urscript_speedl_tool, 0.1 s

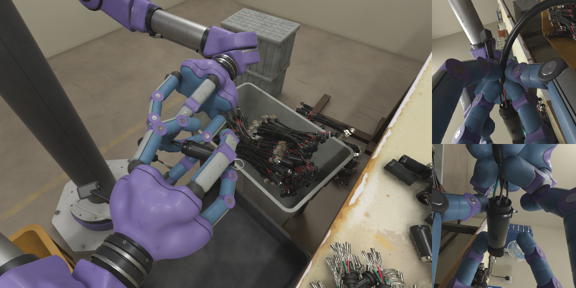R -11 302 247, 45 11 89, 61 -76 -22, 55, tips 0 -38 179, 40 0 179, 0 37 179, -37 0 179. L -84 312 275, -50 10 -86, -40 85 33, 10, tips 0 15 178, 15 -1 178, 1 -14 178, -11 2 177. Camera 1195, 0 76 64, 100 0 0

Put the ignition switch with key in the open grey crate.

speedl(in_tool([0.007, -0.010, -0.038, 0.11, 0.14, 0.00]), a=5) # right
rq_move(183) # right
set_thumb([0.000, 0.000, 0.000]) # right
set_index([-0.019, -0.003, 0.004]) # right
set_middle([0.000, 0.000, 0.000]) # right
set_ring([0.000, 0.000, 0.000]) # right
speedl(in_tool([0.000, 0.000, 0.000, 0.00, 0.00, 0.00]), a=5) # left
rq_move(255) # left
set_thumb([0.000, 0.000, 0.000]) # left
set_index([0.000, 0.000, 0.000]) # left
set_middle([0.000, 0.000, 0.000]) # left
set_ring([0.000, 0.000, 0.000]) # left
